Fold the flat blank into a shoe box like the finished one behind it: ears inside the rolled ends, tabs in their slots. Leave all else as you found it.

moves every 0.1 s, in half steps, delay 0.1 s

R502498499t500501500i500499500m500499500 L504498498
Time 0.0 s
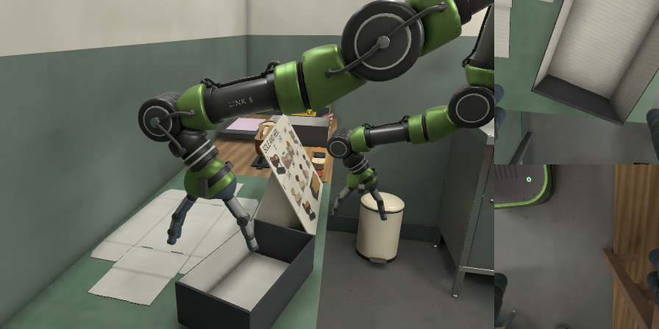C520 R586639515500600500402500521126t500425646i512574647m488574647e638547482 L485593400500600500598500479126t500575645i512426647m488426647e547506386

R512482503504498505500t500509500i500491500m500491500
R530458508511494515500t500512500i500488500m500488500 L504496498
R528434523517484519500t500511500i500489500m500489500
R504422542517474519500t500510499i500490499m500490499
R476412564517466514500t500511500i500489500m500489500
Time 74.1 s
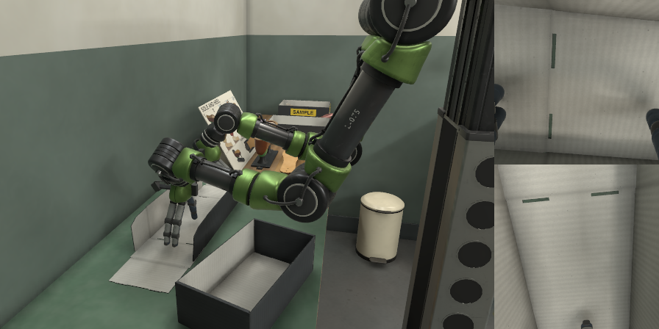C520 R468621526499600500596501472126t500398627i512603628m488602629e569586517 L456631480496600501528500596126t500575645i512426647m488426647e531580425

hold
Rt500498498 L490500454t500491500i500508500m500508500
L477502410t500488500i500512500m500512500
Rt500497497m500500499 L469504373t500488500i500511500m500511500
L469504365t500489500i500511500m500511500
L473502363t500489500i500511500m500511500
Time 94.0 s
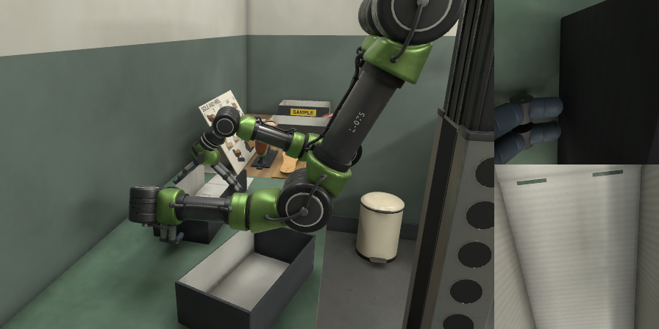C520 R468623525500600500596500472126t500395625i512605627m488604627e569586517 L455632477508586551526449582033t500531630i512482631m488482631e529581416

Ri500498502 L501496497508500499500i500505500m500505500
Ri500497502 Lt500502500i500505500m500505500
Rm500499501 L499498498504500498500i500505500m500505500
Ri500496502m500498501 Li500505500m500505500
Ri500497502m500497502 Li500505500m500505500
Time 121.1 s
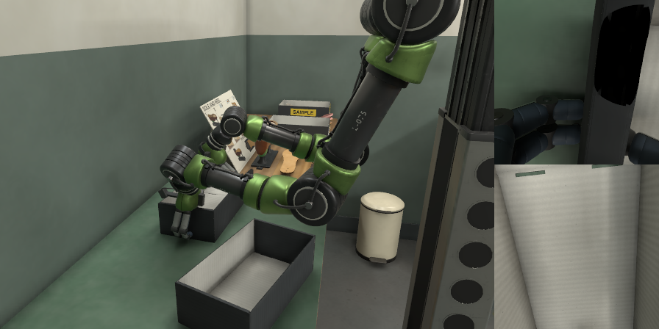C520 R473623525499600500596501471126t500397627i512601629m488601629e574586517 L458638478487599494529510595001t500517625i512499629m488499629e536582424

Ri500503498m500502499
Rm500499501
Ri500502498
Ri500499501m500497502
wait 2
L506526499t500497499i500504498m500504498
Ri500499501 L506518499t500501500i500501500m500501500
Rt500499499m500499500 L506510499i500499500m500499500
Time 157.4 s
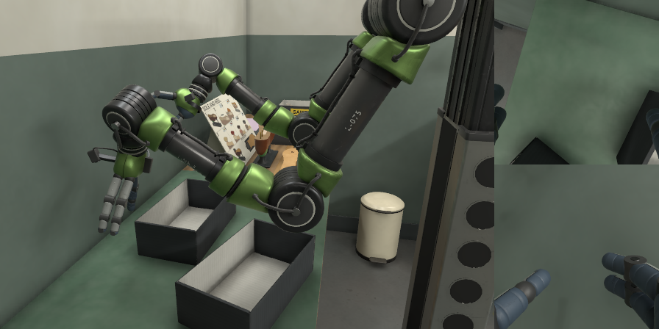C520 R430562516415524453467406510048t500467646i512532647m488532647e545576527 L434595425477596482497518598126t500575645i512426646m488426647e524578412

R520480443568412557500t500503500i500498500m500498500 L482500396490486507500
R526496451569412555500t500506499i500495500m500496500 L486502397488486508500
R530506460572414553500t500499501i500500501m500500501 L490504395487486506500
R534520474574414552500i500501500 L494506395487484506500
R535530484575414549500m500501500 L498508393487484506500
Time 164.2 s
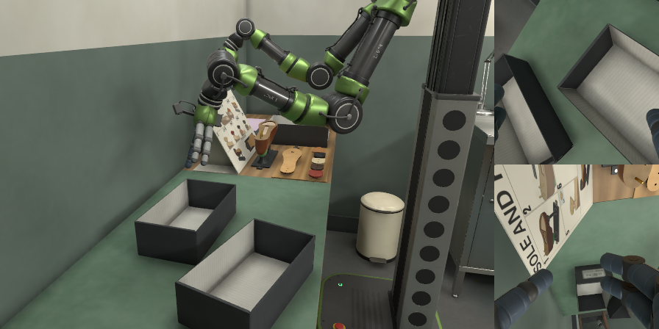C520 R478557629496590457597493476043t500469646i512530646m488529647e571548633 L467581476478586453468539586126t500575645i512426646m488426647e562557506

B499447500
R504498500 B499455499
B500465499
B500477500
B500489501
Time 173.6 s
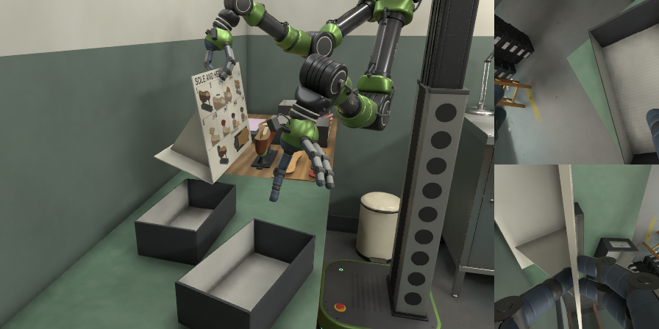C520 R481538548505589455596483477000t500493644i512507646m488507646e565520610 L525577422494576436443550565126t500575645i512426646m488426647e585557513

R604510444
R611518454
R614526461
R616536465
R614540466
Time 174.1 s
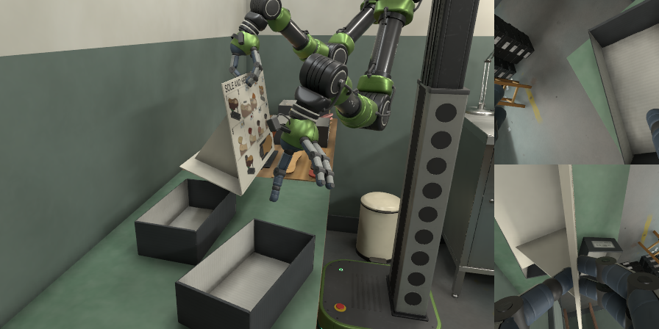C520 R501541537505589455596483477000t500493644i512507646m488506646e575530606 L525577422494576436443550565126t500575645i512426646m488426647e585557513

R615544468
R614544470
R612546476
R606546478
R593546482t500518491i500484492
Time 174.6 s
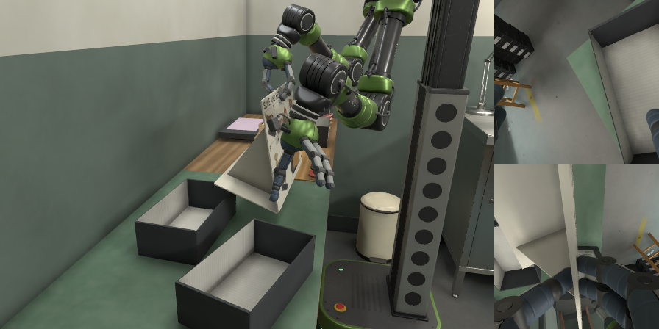C520 R528552530505589455596483477000t500493644i512507646m488506646e594544607 L525577422494576436443550565126t500575645i512426646m488426647e585557513

R581548485
R567548487
R555548491
R541544493
R527538497
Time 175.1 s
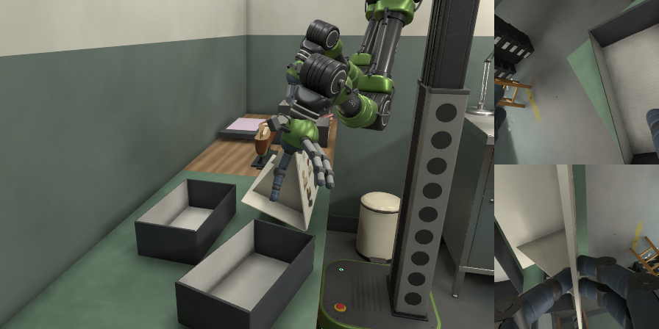C520 R543563526505589455596483477000t500493644i512507646m488506646e603550610 L525577422494576436443550565126t500575645i512426646m488426647e585557513

R515530500
R507524501499500498500
R495520504500500496500
R484516507499500492500
R464514512495500485500
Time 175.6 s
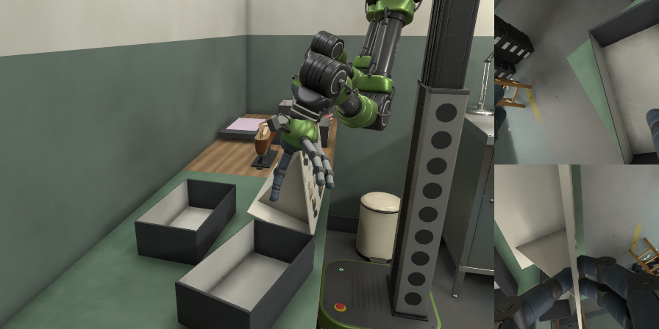C520 R545570526507589455596481477000t500493644i512507646m488506646e604551612 L525577422494576436443550565126t500575645i512426646m488426647e585557513

R446512516495500478500
R438514517493500475500
R439518516493500475500
R446518516494500476500
R452518515495500478500
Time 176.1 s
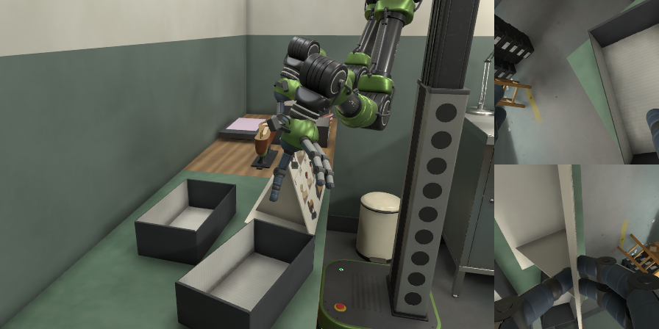C520 R533574529521585451591465478000t500493644i512507646m488506646e593547612 L525577422494576436443550565126t500575645i512426646m488426647e585557513

R459516512496500482500
R464516512497500484500
R469514510496500486500
R474512510497500488500
R485508507
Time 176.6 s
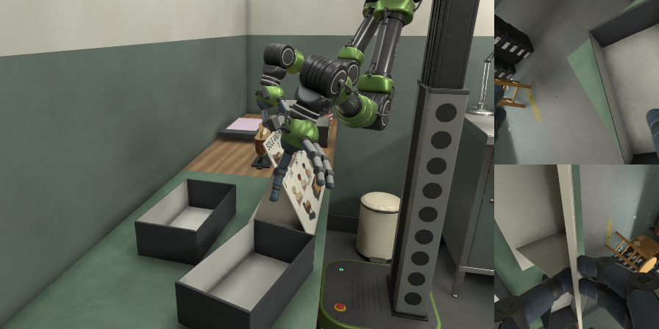C520 R525577531532579449585452480000t500493644i512507646m488506646e585542612 L525577422494576436443550565126t500575645i512426646m488426647e585557513

hold
hold
hold
hold
hold
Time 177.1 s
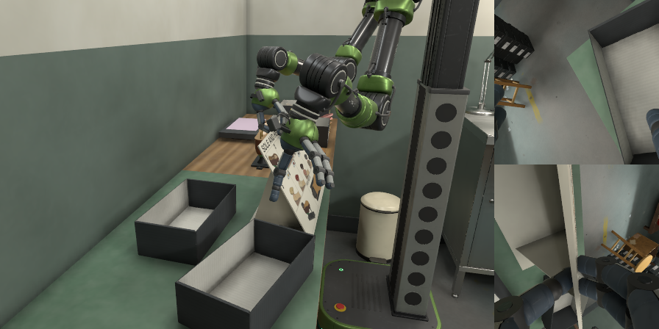C520 R523578531534578448584450480000t500493644i512507646m488506646e584541612 L525577422494576436443550565126t500575645i512426646m488426647e585557513

hold
R503500501
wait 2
R503500503t500513494i500488494m500488495
Rt500505498i500496498m500496498
Rt500499500i500501500m500501500
Rt500498500i500502500m500502500
Rt500497500i500503500m500503500
Rt500496500i500503500m500503500
Rt500487500i500513500m500513500
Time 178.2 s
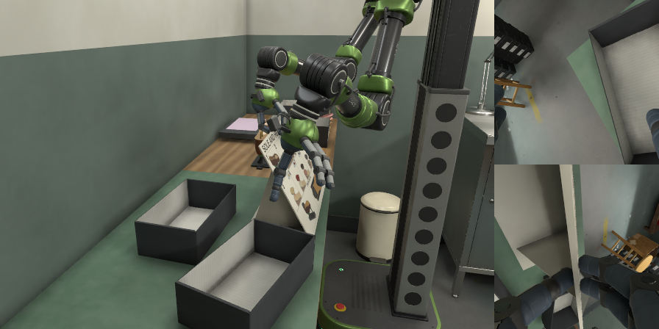C520 R523579531534579448584450480003t500490645i512511646m488510646e584541612 L525577422494576436443550565126t500575645i512426646m488426647e585557513

Rt500480500i500519500m500520500
Rt500474500i500525500m500526500
Rt500479500i500521500m500521500
Rt500487500
R503498501
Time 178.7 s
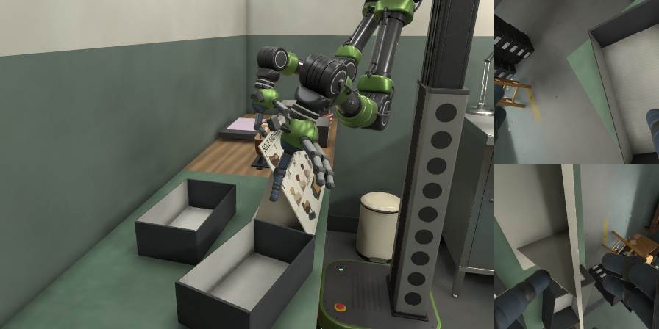C520 R523579531534579448584450480054t500464645i512535647m488535646e584541612 L525577422494576436443550565126t500575645i512426646m488426647e585557513

hold
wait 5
R501494502
R491478504
R481458506
R467436510501500502500
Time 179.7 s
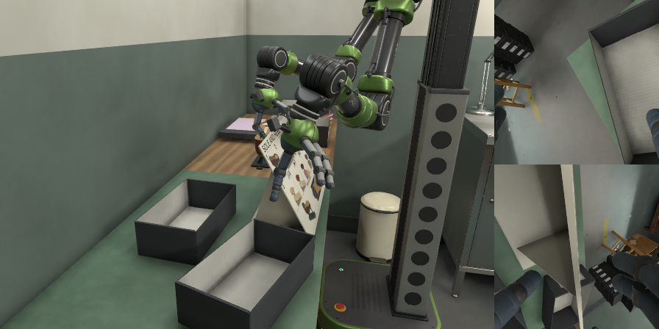C520 R522577531534579448585450480065t500458645i512541646m488540646e583540611 L525577422494576436443550565126t500575645i512426646m488426647e585557513

R460420514501500506500
R457408513504500518500
R463406515507500530500
R485410524509500533500
R508416542509500533500
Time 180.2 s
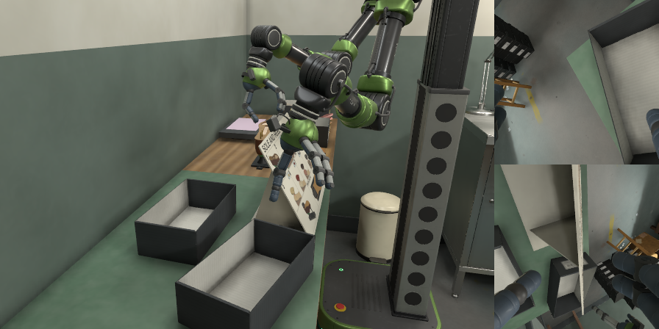C520 R513560534525583450590461479065t500458645i512541646m488540646e579535609 L525577422494576436443550565126t500575645i512426646m488426647e585557513

R535426568506500528500
R546438582506500524500
R539460568505500515500
R522480538
R508494514501500502500
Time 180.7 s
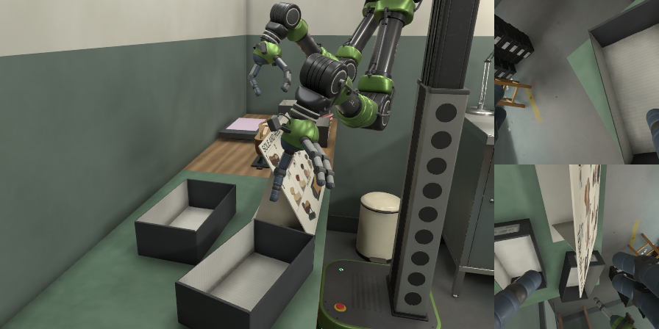C520 R519546547508588454595479477065t500458645i512541646m488540646e586543614 L525577422494576436443550565126t500575645i512426646m488426647e585557513

hold
hold
hold
hold
hold
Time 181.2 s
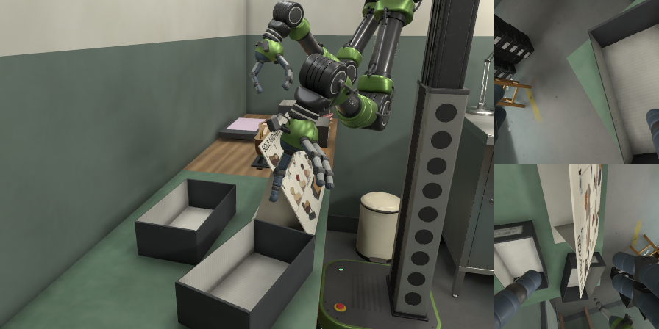C520 R519546547508589454595479477065t500458645i512541646m488540646e586543614 L525577422494576436443550565126t500575645i512426646m488426647e585557513

hold
hold
hold
hold
hold
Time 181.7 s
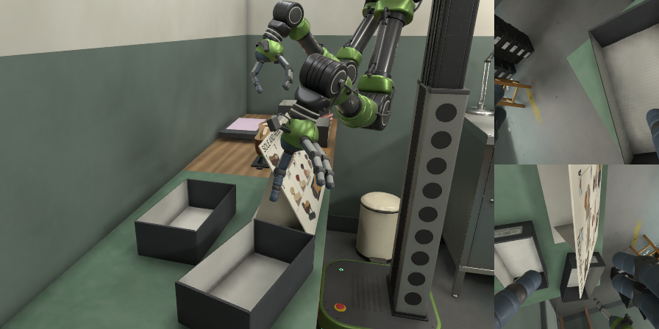C520 R519546547508589454595479477065t500458645i512541646m488540646e586543614 L525577422494576436443550565126t500575645i512426646m488426647e585557513

hold
hold
hold
hold
hold
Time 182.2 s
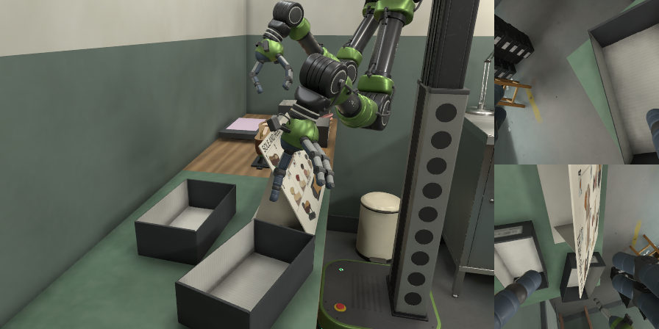C520 R519546547508589454595479477065t500458645i512541646m488540646e586543614 L525577422494576436443550565126t500575645i512426646m488426647e585557513

done
